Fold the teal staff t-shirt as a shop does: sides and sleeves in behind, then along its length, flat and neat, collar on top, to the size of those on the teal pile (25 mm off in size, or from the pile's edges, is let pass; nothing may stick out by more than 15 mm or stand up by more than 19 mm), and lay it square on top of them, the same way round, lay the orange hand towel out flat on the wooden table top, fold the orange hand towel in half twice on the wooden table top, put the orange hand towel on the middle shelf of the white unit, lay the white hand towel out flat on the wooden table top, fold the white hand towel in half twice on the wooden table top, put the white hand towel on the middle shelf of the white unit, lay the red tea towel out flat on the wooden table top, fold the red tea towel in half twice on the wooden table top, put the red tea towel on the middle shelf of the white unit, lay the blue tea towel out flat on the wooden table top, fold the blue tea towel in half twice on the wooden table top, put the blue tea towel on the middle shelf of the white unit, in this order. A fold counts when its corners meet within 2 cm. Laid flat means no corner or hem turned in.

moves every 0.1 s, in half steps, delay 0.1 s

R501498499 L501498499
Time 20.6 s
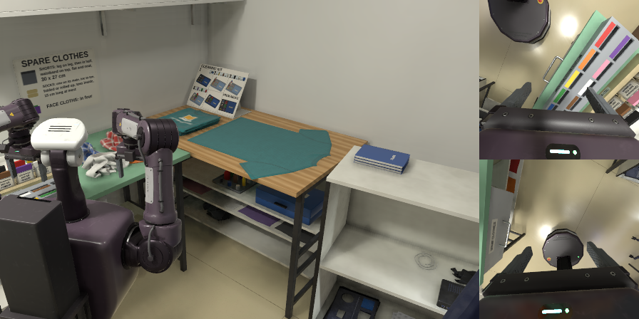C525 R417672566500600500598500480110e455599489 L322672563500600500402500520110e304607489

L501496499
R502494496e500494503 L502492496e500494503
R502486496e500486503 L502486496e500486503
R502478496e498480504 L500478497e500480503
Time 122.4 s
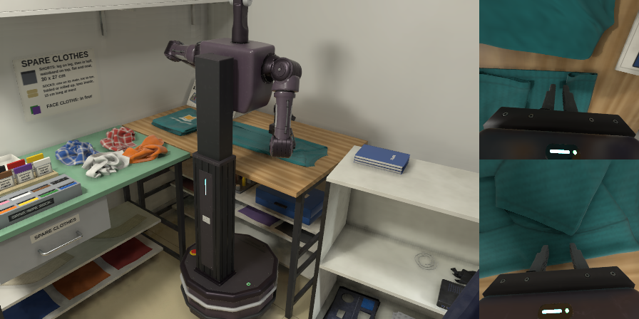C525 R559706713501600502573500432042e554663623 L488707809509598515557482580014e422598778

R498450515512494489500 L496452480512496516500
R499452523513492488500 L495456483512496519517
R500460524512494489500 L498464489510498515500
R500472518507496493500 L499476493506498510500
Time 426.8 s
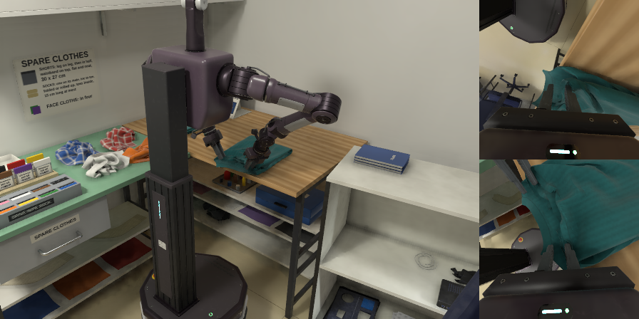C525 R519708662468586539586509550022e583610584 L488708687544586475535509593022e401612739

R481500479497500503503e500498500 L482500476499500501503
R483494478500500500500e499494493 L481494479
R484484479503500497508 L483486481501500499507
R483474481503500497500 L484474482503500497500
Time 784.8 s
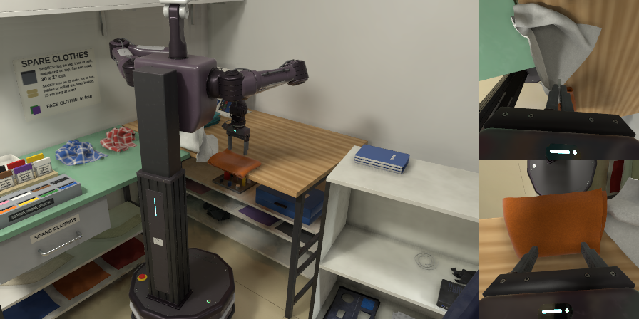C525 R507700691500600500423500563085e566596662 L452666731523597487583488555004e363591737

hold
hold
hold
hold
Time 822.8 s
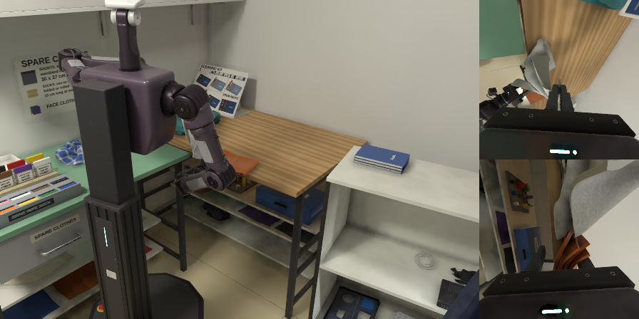C525 R485716688549515586508401513035e492673576 L439657721565574519546442567004e324593683

R498484494503500497500
R499486496503500497490
R500490497501500499490
R500492497500500500492
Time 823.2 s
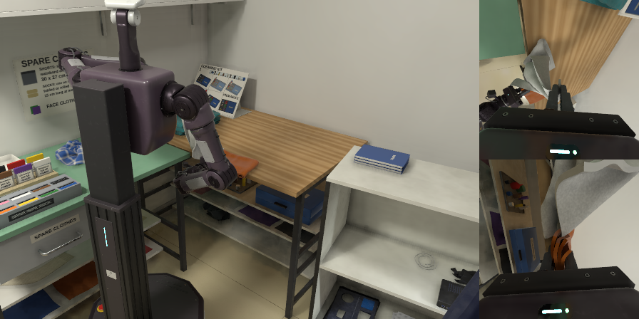C525 R484713687549512586506401511014e493673576 L439657721564574519546442567004e324593683

hold
R500498497500500500497
hold
R501498499503500500494
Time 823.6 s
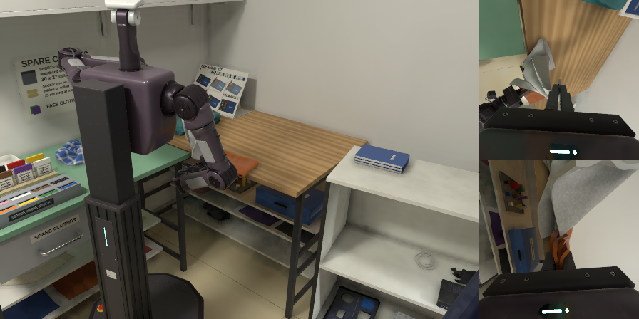C525 R484712687549513586506401511012e493673576 L439657721564574519546442567004e324593683

R501498499503500500494
R500498497500500500494
hold
hold
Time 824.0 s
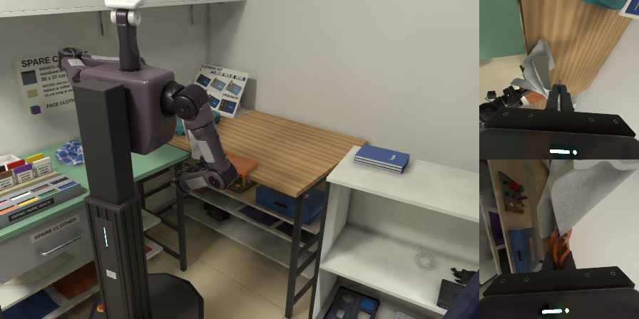C525 R484712687549513586506401511012e493673576 L439657721564574519546442567004e324593683

hold
hold
R501500499500500500494
R501500499500500500494
R500498497503500500494
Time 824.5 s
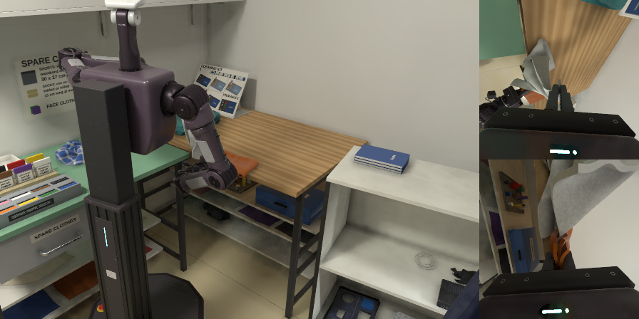C525 R484712687549513586506401511011e493673576 L439657721564574519546442567004e324593683

R500498497
hold
R501498499500500500500
hold
hold
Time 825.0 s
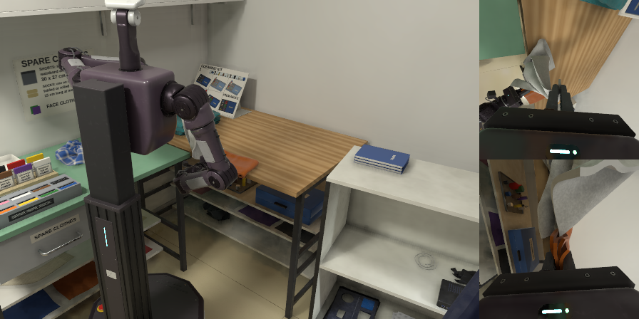C525 R484712687549512586506401511011e493673576 L439657721564574519546442567004e324593683

hold
R501486499499500501500 L502486496501500501500
R503474497497500503500 L502474496503498500500
R506458498494498505500 L500460494506498500500
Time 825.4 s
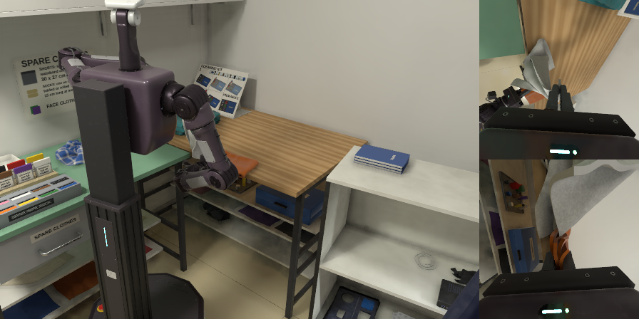C525 R485710687549514586507401513011e495672575 L440654721564574520546442567004e324592683

R507450496491498505500 L502452493507498499500
R509446495491498505500 L503448492508496501500
R509446495491498505500 L505450490508496501500
R509448495491498505500e533482498 L506452489508498501500
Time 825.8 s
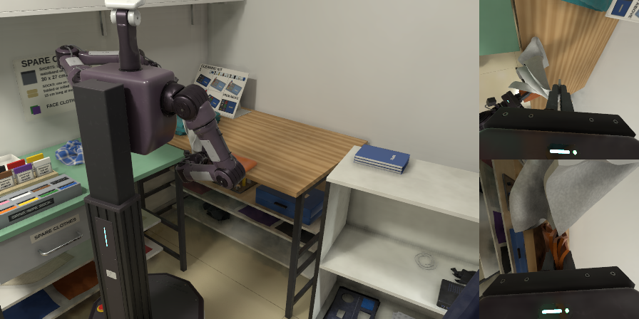C525 R486697687546524586511403521011e502669572 L440643719564572527544437564004e323589682

R507452493491498505500 L508454488507498499500
R509454492491498505500 L508458488509496498500
R509458489491498505500 L506460486509496498500
R509458486491494505500 L508462482508496501500e508478501
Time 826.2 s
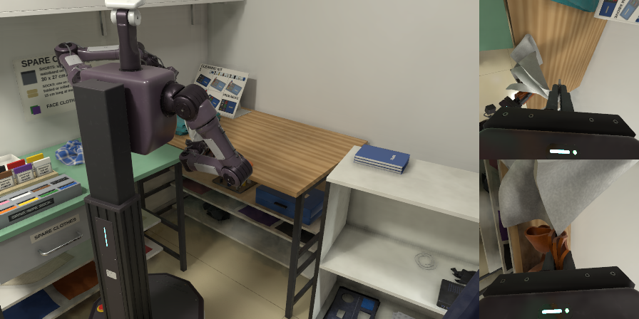C525 R488688685544530585514405527011e507665571 L441635717564570532542433561004e324587682

R508460485491492505500 L508464476506496500500
R507462481493490504500 L510464472506494500500
R504462478491490502500 L510466467507494499500
R502464472491490502500 L512468460507496499500
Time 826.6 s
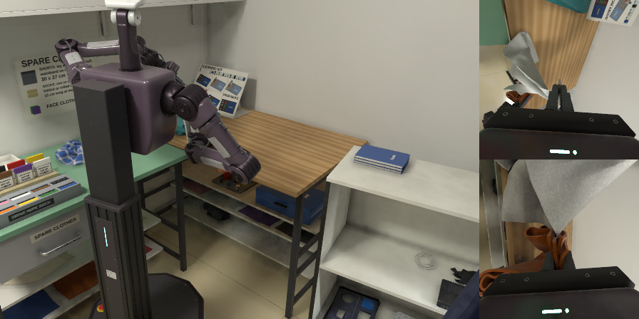C525 R490680682537537585514407534011e515659566 L444627712562568538540430560004e326582682

R501466467493490504500 L512470457506494500500
R499468466493490504500 L513470451506494500500
R499468463491490502500 L514472447506496500500
R498470459491490502500 L515472444507496499500e533460501
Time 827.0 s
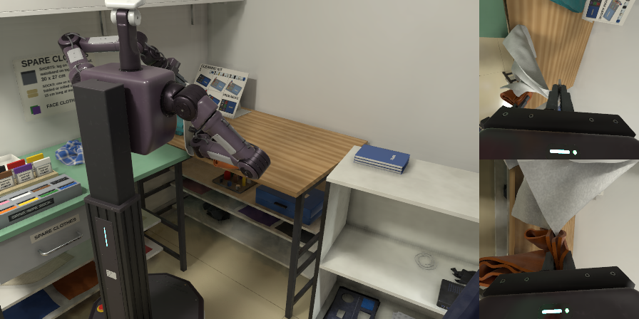C525 R490672673529543586513410541011e523650559 L447620700561566544537428558004e331576683

R495474459491490505500 L515476444506494498500e538456498
R496480466493492504500 L511482453504496499500
R496486474 L508488466503498500500
R495492486497498500500 L503494482
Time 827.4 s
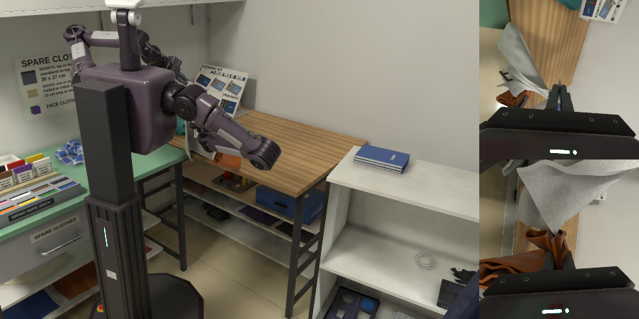C525 R490668667524546585513411545011e529639553 L450617691560565547536426557004e338568682

R496498496497498500500
L497498500
hold
hold
